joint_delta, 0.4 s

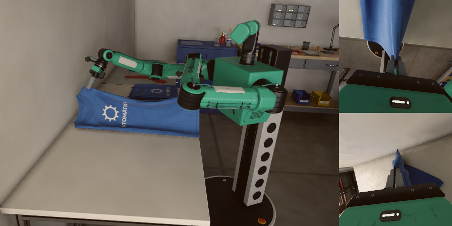R joints 74 44 -49 69 73 -78 46, 809 -398 198, 53 24 -81, -37 -80 -48, 4. L joints 94 -4 -76 116 107 -91 96, 260 -134 196, -19 -7 -98, -42 -90 14, 7. Torso joints 540. Base. Camera 980 1166 731, -36 -84 -40, -93 38 5

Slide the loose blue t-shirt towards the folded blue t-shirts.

R507474494491485503516497 L495538506525507492487500 B490476499
